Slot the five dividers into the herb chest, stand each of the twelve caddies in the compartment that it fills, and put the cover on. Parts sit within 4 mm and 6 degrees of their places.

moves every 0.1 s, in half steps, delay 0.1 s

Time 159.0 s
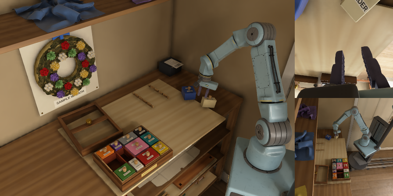C537 R580726557484598485591509460028e624618518

R569518551500490503500
R546524536501492501500
R522524517
R506516505
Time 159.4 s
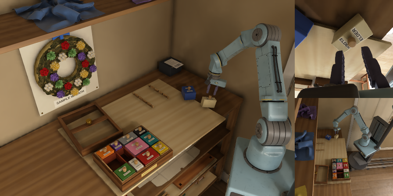C537 R591730565484597485593510465028e630623523

R501506501500500500500
R500500500
Re509500502
hold
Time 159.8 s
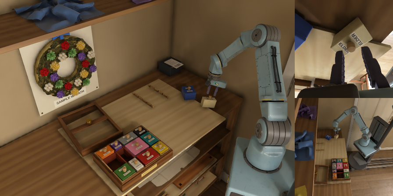C537 R591731565484597485593510465028e631623524

hold
R498512496
R497524495499500501500
R500528494
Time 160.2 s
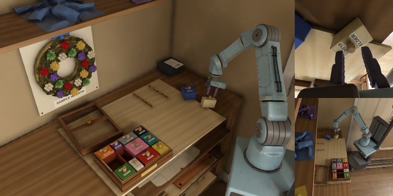C537 R591733565484597485593510465028e631624525

R503526494
R503516494
hold
hold
